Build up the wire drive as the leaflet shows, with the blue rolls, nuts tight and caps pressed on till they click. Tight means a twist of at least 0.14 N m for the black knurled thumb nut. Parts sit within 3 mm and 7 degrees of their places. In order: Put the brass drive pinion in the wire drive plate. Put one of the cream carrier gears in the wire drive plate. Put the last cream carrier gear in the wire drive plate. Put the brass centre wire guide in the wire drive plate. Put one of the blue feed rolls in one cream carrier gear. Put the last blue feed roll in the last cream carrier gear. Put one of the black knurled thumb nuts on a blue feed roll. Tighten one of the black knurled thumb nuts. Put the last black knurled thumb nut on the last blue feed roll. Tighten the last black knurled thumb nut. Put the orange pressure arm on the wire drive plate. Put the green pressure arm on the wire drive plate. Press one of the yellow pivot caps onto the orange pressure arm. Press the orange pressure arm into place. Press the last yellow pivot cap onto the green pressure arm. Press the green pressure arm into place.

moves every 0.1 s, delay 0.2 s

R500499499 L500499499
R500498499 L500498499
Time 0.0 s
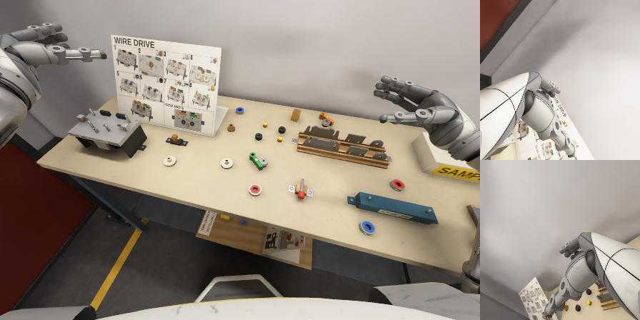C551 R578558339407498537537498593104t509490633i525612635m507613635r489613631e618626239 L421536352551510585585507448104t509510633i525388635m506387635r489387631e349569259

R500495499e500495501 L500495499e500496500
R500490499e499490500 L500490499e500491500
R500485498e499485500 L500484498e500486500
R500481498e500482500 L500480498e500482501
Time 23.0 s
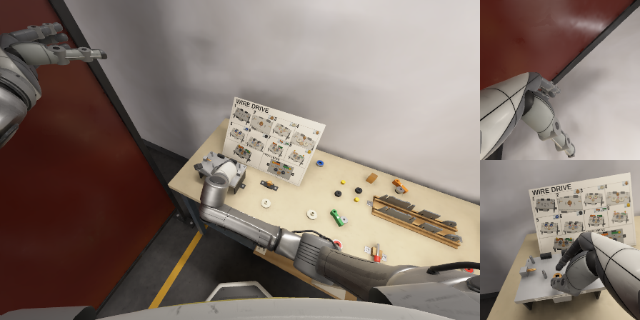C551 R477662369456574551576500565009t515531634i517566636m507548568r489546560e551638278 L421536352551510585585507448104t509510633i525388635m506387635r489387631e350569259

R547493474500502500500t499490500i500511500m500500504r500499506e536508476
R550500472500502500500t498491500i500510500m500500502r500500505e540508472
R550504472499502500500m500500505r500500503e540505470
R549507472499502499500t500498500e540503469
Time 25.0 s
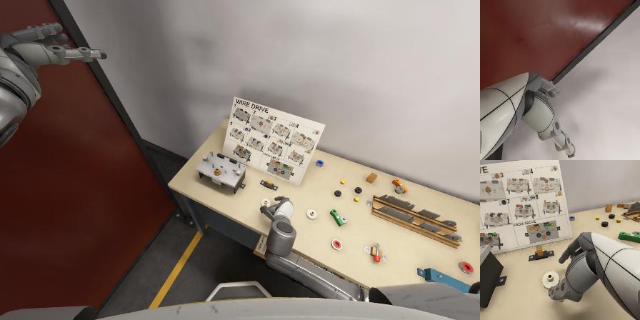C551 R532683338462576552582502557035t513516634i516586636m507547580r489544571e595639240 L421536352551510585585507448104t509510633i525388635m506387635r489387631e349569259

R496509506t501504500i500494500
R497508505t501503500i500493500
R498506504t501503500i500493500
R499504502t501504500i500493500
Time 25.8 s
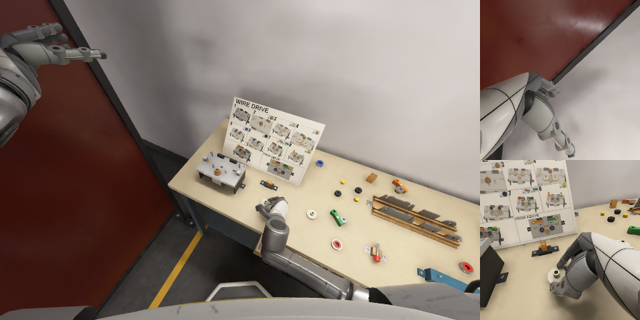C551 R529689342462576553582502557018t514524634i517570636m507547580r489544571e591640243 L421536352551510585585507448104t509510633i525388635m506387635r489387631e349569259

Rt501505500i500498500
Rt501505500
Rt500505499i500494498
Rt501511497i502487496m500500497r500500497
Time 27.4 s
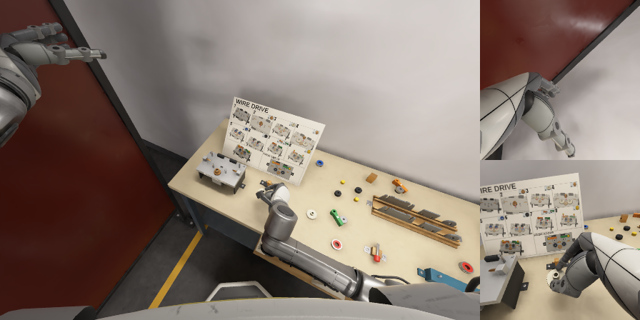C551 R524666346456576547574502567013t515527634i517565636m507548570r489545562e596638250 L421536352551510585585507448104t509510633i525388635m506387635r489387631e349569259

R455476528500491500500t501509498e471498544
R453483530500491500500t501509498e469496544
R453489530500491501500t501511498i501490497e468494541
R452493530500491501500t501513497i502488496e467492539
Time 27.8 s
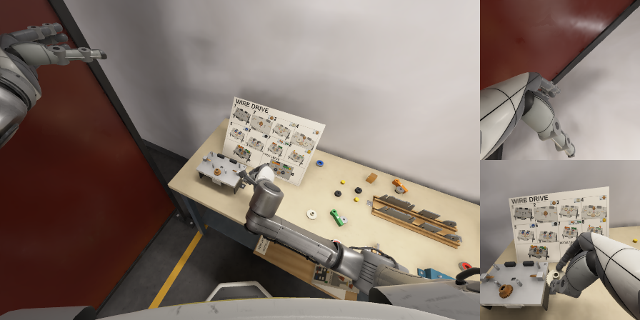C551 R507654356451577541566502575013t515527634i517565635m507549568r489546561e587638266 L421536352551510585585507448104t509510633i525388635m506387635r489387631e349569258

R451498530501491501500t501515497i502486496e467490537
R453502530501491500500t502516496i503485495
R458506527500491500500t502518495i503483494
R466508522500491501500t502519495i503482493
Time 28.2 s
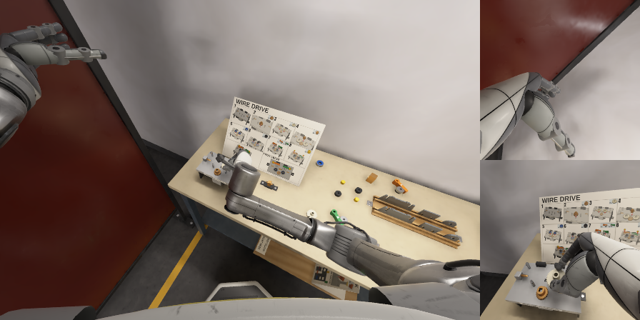C551 R486652369446576535555502583013t515528635i517565636m507549568r489546560e574635282 L421536352551510585585507448104t509510633i525388635m506387635r489387631e349569258

R478512515500491501500t502519495m500500499
R489514508501492501500t502518495e500493511
R497510503501495501500t502519495e503496506
Rt502519495
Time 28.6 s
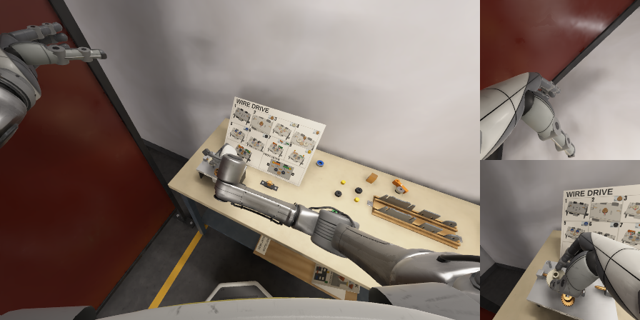C551 R473657377442577527544502590013t515528634i518565636m507549568r489546560e564631291 L421536351551510585585507448104t509510633i525388635m506387635r489387631e350569258

Rt501516496i501485495
Rt501511498i501490497
R502500499499500500500t501509498i501491497
R502501500497499498500t501509498i501491497m500500501
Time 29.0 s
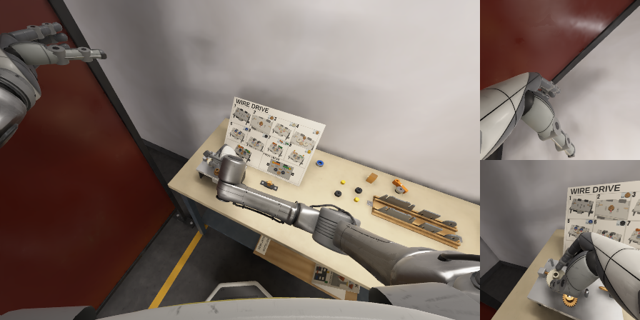C551 R472658377440576526542502591013t515528635i517565636m507549567r489546560e565630293 L421536351551510585585507448104t509510633i525388635m506387635r489387631e349569258

R501502500496499496500t501509498
R500504500497499496500t501509498
R500505499
R501505499
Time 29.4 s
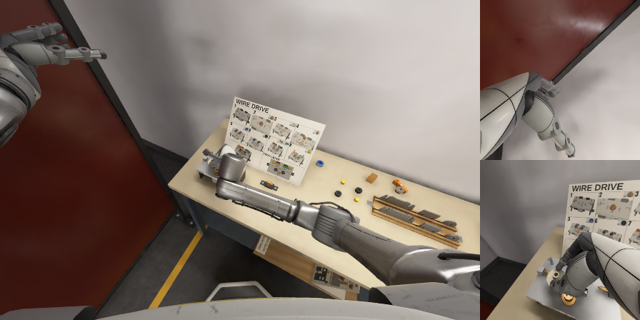C551 R472660377443579522541504591013t515528635i517565636m507549568r489546560e565629294 L421536351551510585585507448104t509510633i525388635m506387635r489387631e349569258

R502505498
R502507499
R501509499
R501511499
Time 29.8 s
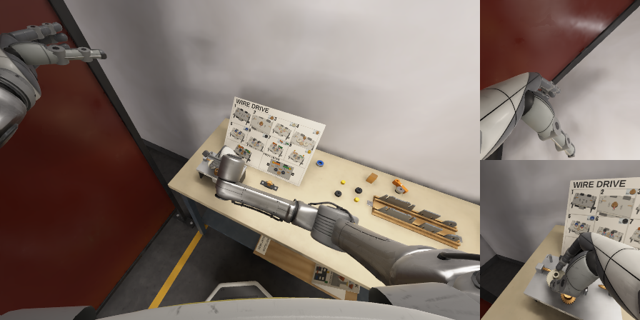C551 R472662377444580521540504591013t515528635i517565636m507549568r489546560e564629294 L421536351551510585585507448104t509510633i525388635m506387635r489387631e349569258

R501511499t501511498i502490497
R501508499t501510498i501490497
R501504499t501509498i501491497
Rt501509498
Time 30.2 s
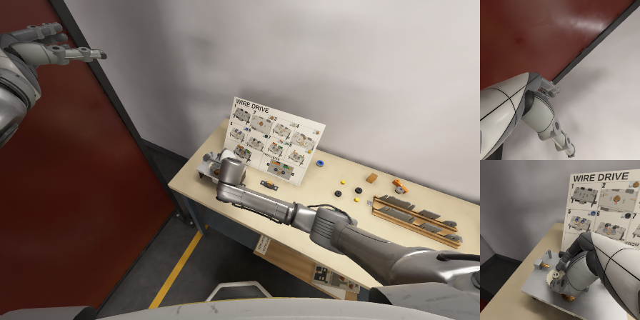C551 R472667378444580521540504591013t515528635i517565636m507549568r489546560e563630293 L421536351551510585585507448104t509510633i525388635m506387635r489387631e349569258

R501500498t501509498
Rt501509498
R501500499t501510498
Rt501510498i502490497
R501499499t500505498i500497498m499500502r500499503
R501498499t499495499i499510500m500497505r500498507
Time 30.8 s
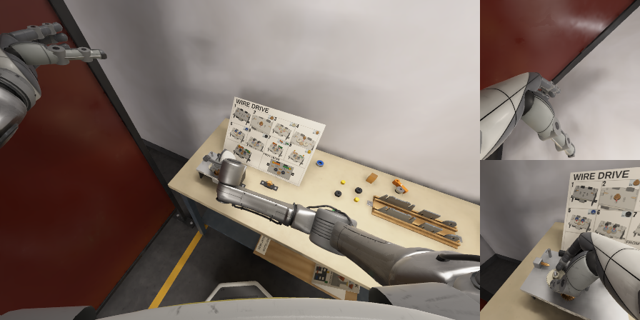C551 R472668378444580522540504591013t515528635i517565636m507549568r489546560e563630292 L421536351551510585585507448104t509510633i525388635m506387635r489387631e349569258

Rt498488500i499519500m500499507r500497508
R501495499t498487500i499520500r500498507
R501485499500501500500i500512500m500500503r500500505e501496507
R504475498t500497500i500504500m499500505e504495508
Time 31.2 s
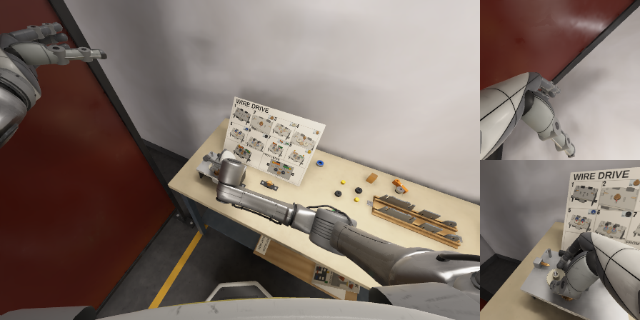C551 R472667377444580521540504591016t515526634i517570635m507547572r489544565e563630292 L421536352551510585585507448104t509510633i525388635m506387635r489387631e349569258

R517473490500504500500e512500499
R533478482500507500500e522506487
R545487476501509501500e529510477
R551494473501510501500e533511471
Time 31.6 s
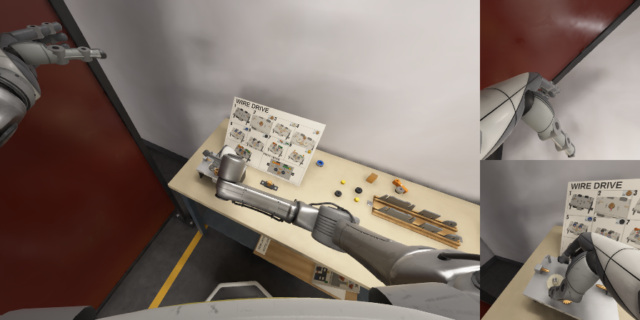C551 R475659376444580523543504590035t513515634i516586636m506547579r489544572e566629293 L421536351551510585585507448104t509510633i525388635m506387635r489387631e350569258

R552500472500510500500e533510468
R552502472500510500500e533508466
R552503473501509500500e533506465
R552504472501509500500e533504463
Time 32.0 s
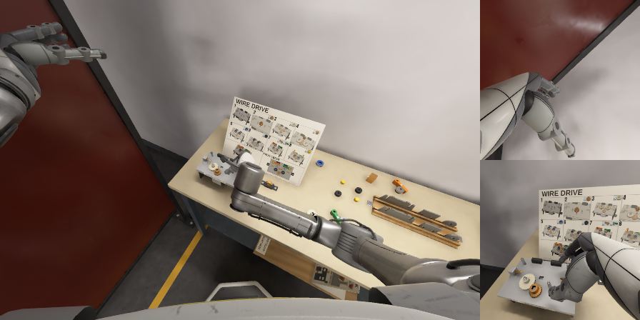C551 R494656366447579531555504584035t513515634i516586636m506547580r489544572e579634282 L421536351551510585585507448104t509510633i525388635m506387635r489387631e349569259

R552505472500510500500e532502462
R553505472500510501500e531499461
R552506473501510500500e531497460
R552507472501509500500e530495459
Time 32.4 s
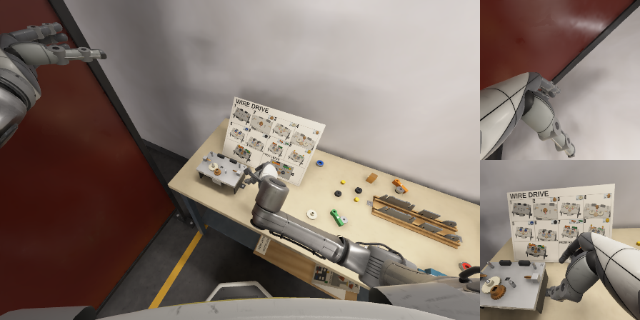C551 R515658356452579538565503576035t513515634i516586636m506547580r489544572e593636266 L421536352551510585585507448104t509510633i525388635m506387635r489387631e349569258

R552507473501510500500e529492459
R552508473501510500500e528490459
R551509473501510500500e526487459
R551510472500509500500e525485459
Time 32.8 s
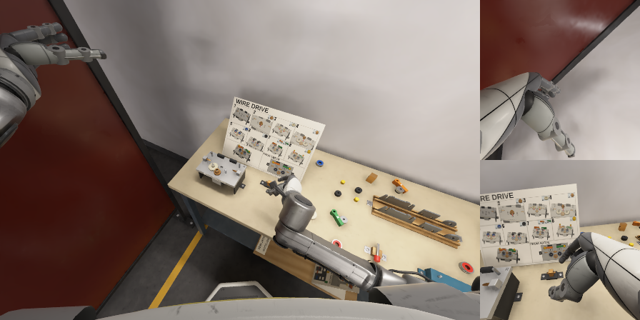C551 R534660346456578544573503568035t513515634i516586636m506547580r489544572e605633249 L421536352551510585585507448104t509510633i525388635m506387635r489387631e349569258

R551511473501509500500e523482459
R550513473501510500500e520482461
R548517474501510500500e516482463
R545522476501510500500e510485467
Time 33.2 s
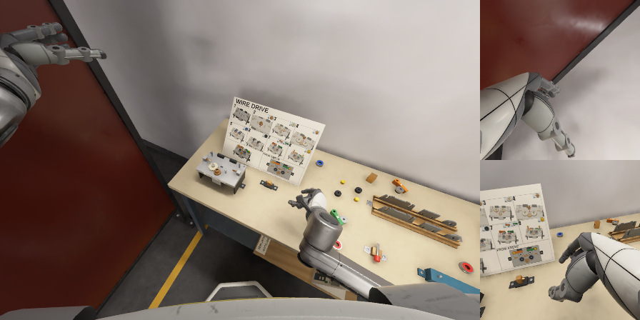C551 R557664334463578551583503556035t513515634i516586636m506547580r489544572e616627232 L421536352551510585585507448104t509510633i525388635m506387635r489387631e349569259

R533527482501510499500e500495475
R521531488501510499500e489505484
R508529494500509500500e481513493
R501522497500509500500e480515497
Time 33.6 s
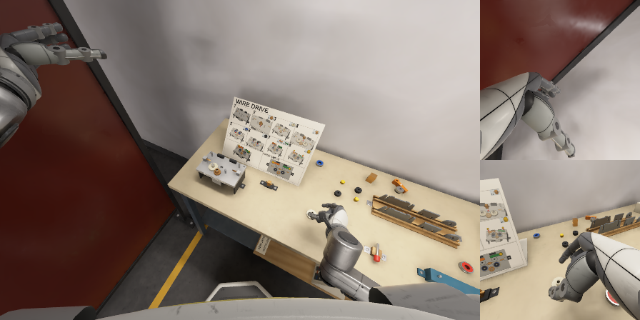C551 R575673326470577557590502544035t513515634i516586636m506547580r489544572e621621219 L421536352551510585585507448104t509510633i525388635m506387635r489387631e349569259

R499512499
hold
R500500499500501500500
hold
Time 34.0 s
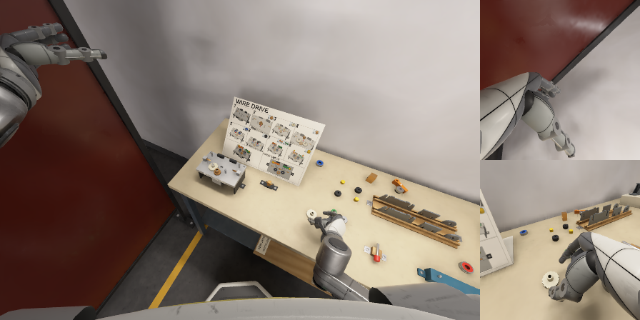C551 R577682324476577560594502534035t513515634i516586636m506547580r489544572e614626216 L421536352551510585585507448104t509510633i525388635m506387635r489387631e349569259

hold
R500504503t500503500i500498500
R498509507t501506500i500495500
R498511509i500495500
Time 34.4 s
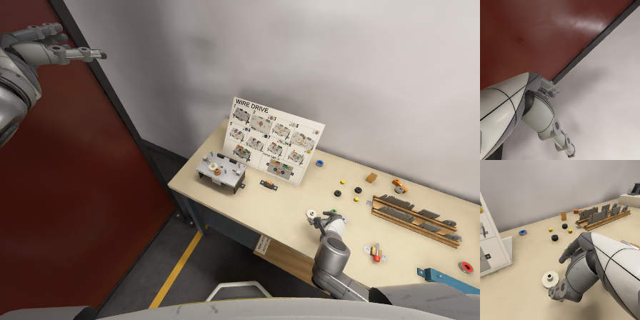C551 R577682324477577560594502533035t513515634i516586636m506547580r489544572e613626216 L421536352551510585585507448104t509510633i525388635m506387635r489387631e349569259

R498509507i500495500
R498508506t501503500i500495500
R498507505i500495500
R499505503t501503500i500494500
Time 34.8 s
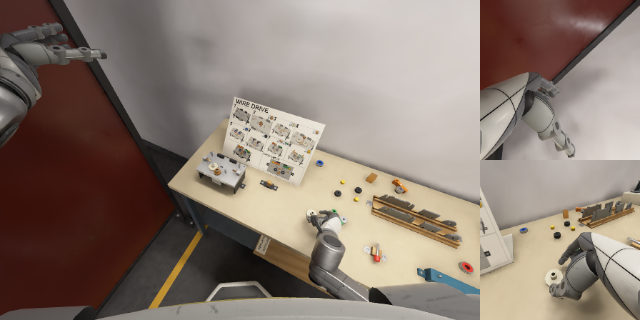C551 R577686327477577560594502533027t514521634i516581636m506547580r489544572e611628219 L421536352551510585585507448104t509510633i525388635m506387635r489387631e349569259

R500502501t501504500i500494500
R500501501t501504500i500494500
Rt501504500i500494500
R500500500t501504500i500494500
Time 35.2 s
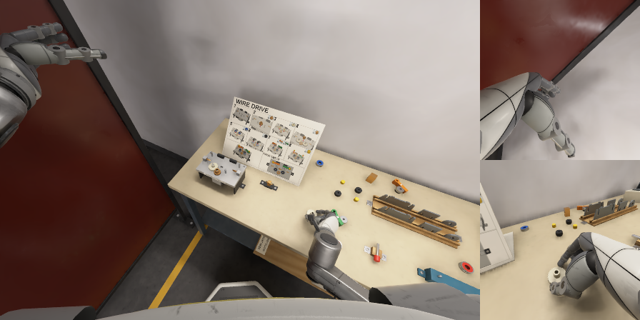C551 R576689329477577560594502533021t514524634i517575636m506547580r489544572e610630221 L421536352551510585585507448104t509510633i525388635m506387635r489387631e349569259

R500500499t501504500i500494500
Rt501504500i500493500
Rt501504500i500499499
Rt500501500i500496499
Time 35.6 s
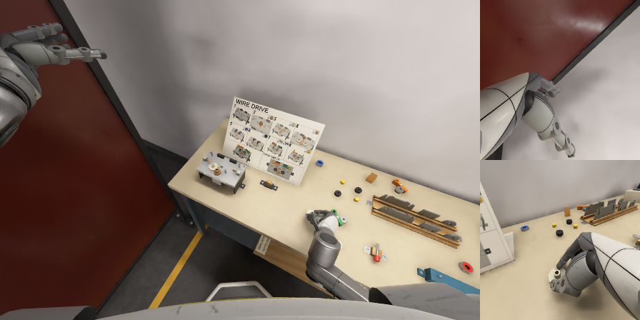C551 R576689330477577560594502533013t515529634i517569636m506547580r489544572e610630221 L421536352551510585585507448104t509510633i525388635m506387635r489387631e349569259

Rt500507498i501490497m500500499r500500498
Rt501513496i502483495m500500496r500500497
Rt502518495i503480493r500500497
R501498499t502518495m500500497r500500497
R501488499500499500500t502519495m500500497r500500497e507496502
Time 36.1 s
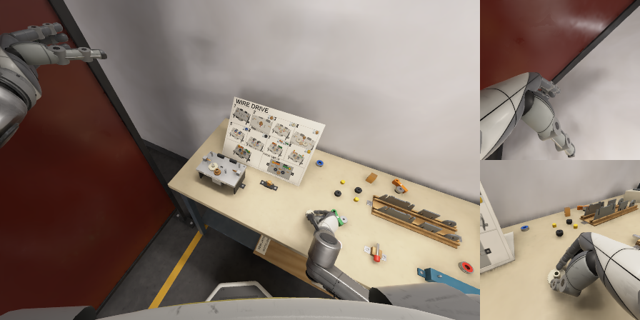C551 R576689330477577560594502533012t515529634i517567636m506548578r489544570e610630221 L421536352551510585585507448104t509510633i525388635m506387635r489387631e349569259

R500475500501498500500t501516496i502483495m500500497r500500497e511493502
R493462503500497500500t501511498i501489497m500500497r500500497e509495505
R482457507500497500500t501510498m500500497r500501497e502501511
R469461513500497500500t501512497i502488496m500500497r500501497e490510521
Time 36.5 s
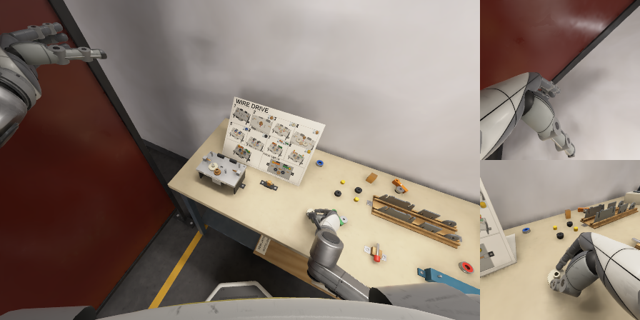C551 R576684329477577560594502534012t515528635i517566636m506548574r489544566e612628221 L421536352551510585585507448104t509510633i525388635m506387635r489387631e349569259

R458469519500497500500t501514496i502487495m500500497r500501497e478517529
R451476522500496500500t502516496i503485495m500500497e470521535
R448481523500496500500t501511498i502491497m500500497r500501498e466521537
R448484522501497500500t501510498e463519538
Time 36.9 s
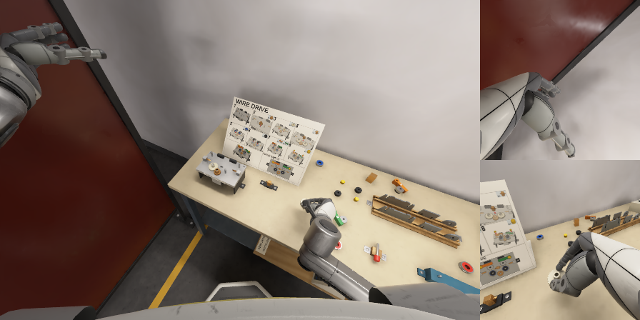C551 R564669335474577559592502538012t515528635i517565636m507548571r489545562e609631229 L421536352551510585585507448104t509510633i525388635m506387635r489387631e349569259

R448485522501497501500t501510498e461516538
R448486522500496501500t501510497i500491497e460513538
R448488522500496500500t501510498m500500501e459509538
R447489523500496500500e458506537
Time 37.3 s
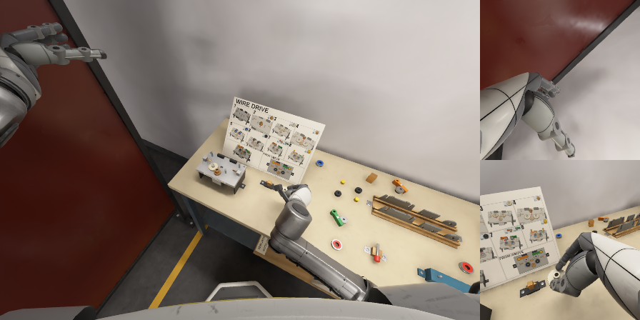C551 R542662344472576558591502542012t515528635i518565636m507548568r489546560e594639243 L421536352551510585585507448104t509510633i525388635m506387635r489387631e349569259

R448490523500496500500e458503536
R448490522500496501500t501512497i502489497e458500535
R448491522500496501500t501513497i502488496m500501500e458497533
R448493522500496501500t501515496i502486495m500501499e458495532
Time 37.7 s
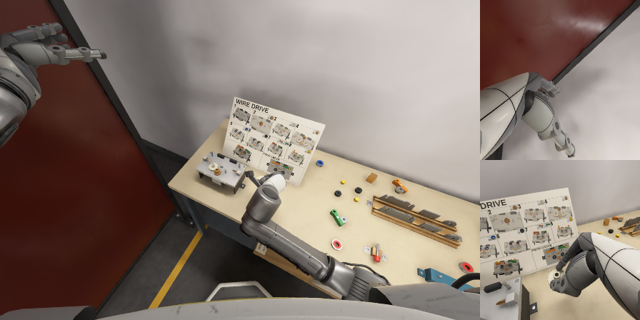C551 R520658354469577556588501547012t515528635i517566636m507548569r489546560e577642258 L421536352551510585585507448104t509510633i525388635m506387635r489387631e349569259

R449495522500497500500t501517496i502484495r500501500e459492530
R454498519500497500500t502518495i503482494e464491526
R462501516500496501500t502519494e472491520
R475507511500496501500t502519494e484494513
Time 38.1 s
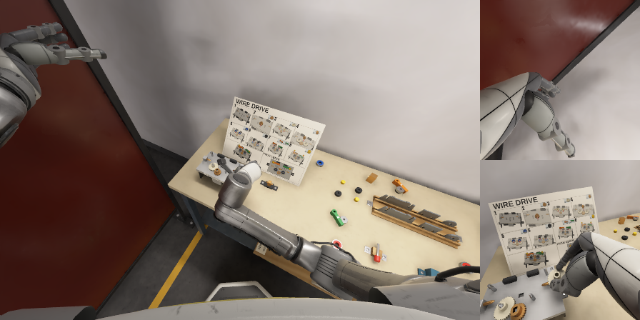C551 R501655362466577554586502551013t515528635i517566636m507549568r489546560e560640271 L421536352551510585585507448104t509510633i525388635m506387635r489387631e349569259

R486510506500496501500t502519495i503481493
R495508502t502519495
Rt502519495
Rt501516496i501484494
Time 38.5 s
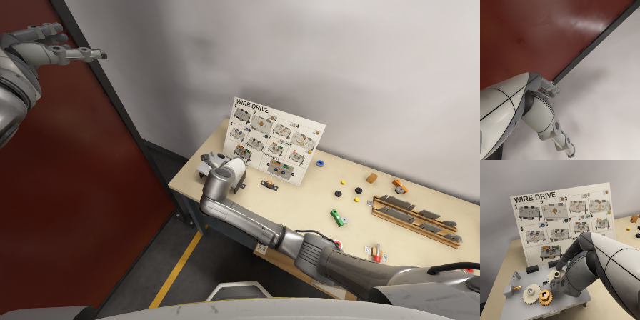C551 R486658369463577552583502556012t515529634i518566636m507549568r489547560e552638277 L421536352551510585585507448104t509510633i525388635m506387635r489387631e350569259

Rt501511497i501489496
Rt501509498i501491497
R503501501499496500500t501509498m500500501
R504503502497493500500t501509498
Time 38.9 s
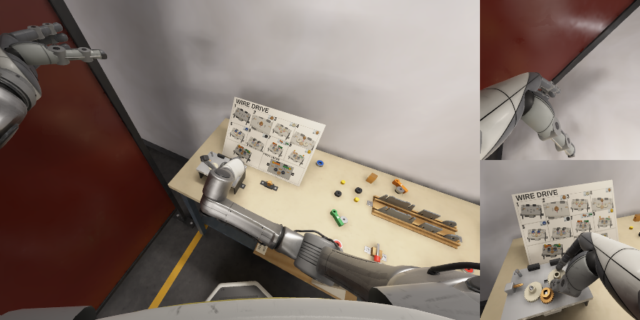C551 R485659369462577552583502556013t515528634i517566636m507549568r489547560e552638277 L421536352551510585585507448104t509510633i525388635m506387635r489387631e349569259

R504504501497494500500t501510498i501490497
R502504500t501509498i501491497
R501505499t501509498
R501506499t501510498r500499501
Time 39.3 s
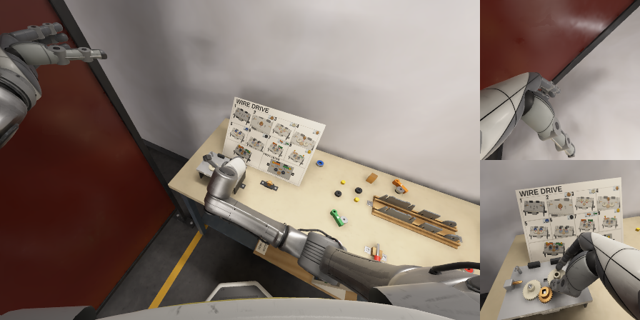C551 R486660369459578547579504562013t515528634i517566636m507549568r489547560e555638278 L421536352551510585585507448104t509510633i525388635m506387635r489387631e349569259

R501508499
R501509499
R501510499
R501510498
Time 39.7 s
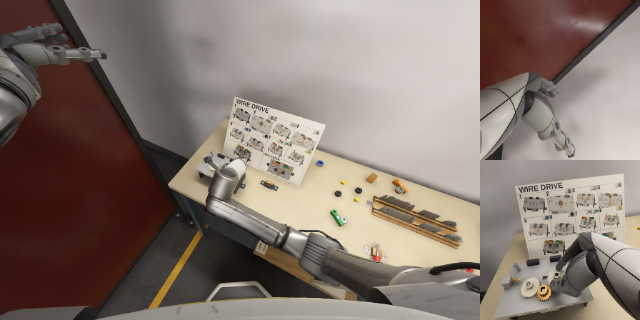C551 R486662369459578547578504562013t515528635i517566636m507549568r489546561e555638277 L421536352551510585585507448104t509510633i525388635m506387635r489387631e350569259

R501508498
R501505499
R501502499t501509498
Rt501509498
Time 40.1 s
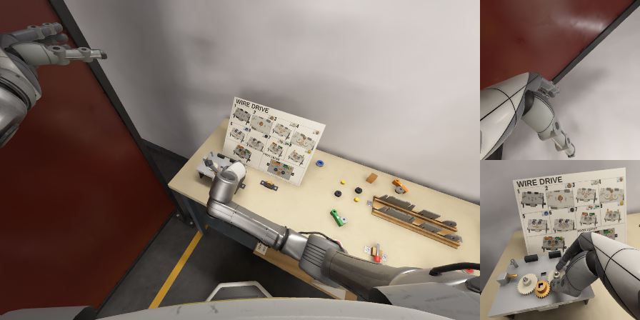C551 R486667369459578547578504562012t515529635i517566636m507549568r489546561e555638276 L421536352551510585585507448104t509510633i525388635m506387635r489387631e349569259

Rt501511498i501489497r500500499
Rt501513497i501487496
Rt501513497
R501499499t501508498i501493498m500500502r500500502
Rt499499499i500505499m500500505r500499506e501499504
